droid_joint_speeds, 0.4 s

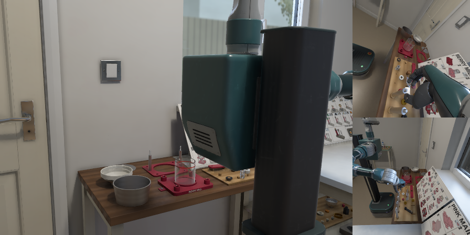R joints 84 97 -91 90 127 -75 -82, 378 -470 160, 0 0 -100, 38 92 0, 27, tips 15 26 124, 24 68 125, 6 68 125, -10 40 66, -22 39 60. Torso joints 673. Base. Camera -461 449 445, 86 -49 -18, -49 -87 2

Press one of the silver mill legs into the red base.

[-0.01, 0.00, -0.01, 0.00, 0.01, 0.01, -0.01, 0.72, 0.000, 0.000, 0.000, 0.000, 0.000, 0.000, 0.000, 0.000, 0.000, 0.000, 0.000, 0.000, 0.000, 0.000, 0.000, 0.000, 0.000, 0.000, 0.000]
